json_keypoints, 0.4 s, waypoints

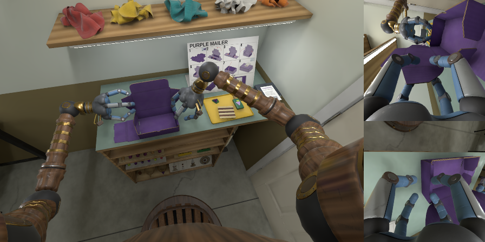R 604 -66 935, -5 43 -90, 64 71 30, 57, tips 0 -39 178, 37 2 179, 0 37 178, -39 0 178. L 657 182 986, 10 -99 -14, -78 1 -62, 48, tips 0 32 178, 30 1 179, 1 -35 177, -29 -2 178. Base. Head -7 57. Camera 105 -9 1643, 53 -7 -84, -13 -99 0
{"right": {"points": [609.7, -117.6, 1043.1, 579.3, -93.6, 923.2, 628.4, -39.2, 946.3], "thumb": [0.0, -38.9, 178.4], "index": [36.5, 1.6, 179.1], "middle": [-0.5, 37.5, 178.5], "ring": [-38.7, 0.2, 178.5]}, "left": {"points": [645.4, 300.4, 1002.8, 630.2, 182.5, 965.1, 683.4, 181.7, 1007.2], "thumb": [0.0, 32.5, 178.3], "index": [29.6, 0.8, 179.0], "middle": [1.0, -35.0, 177.3], "ring": [-29.1, -1.9, 178.1]}, "base": [0.0, 0.0, 0.000], "head": [-0.128, 0.998]}

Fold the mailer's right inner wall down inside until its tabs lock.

{"right": {"points": [605.4, -112.7, 1035.2, 575.7, -92.2, 914.2, 625.3, -35.7, 937.2], "thumb": [0.0, -39.0, 178.4], "index": [52.5, -11.6, 182.9], "middle": [-0.2, 39.7, 178.5], "ring": [-38.8, 0.2, 178.4]}, "left": {"points": [632.3, 386.5, 1006.2, 618.5, 269.5, 967.3, 667.4, 267.5, 1006.8], "thumb": [0.0, 31.2, 178.6], "index": [31.2, 0.7, 179.4], "middle": [0.3, -31.2, 178.9], "ring": [-31.3, -1.0, 178.7]}, "base": [-0.1, 0.1, 0.000]}
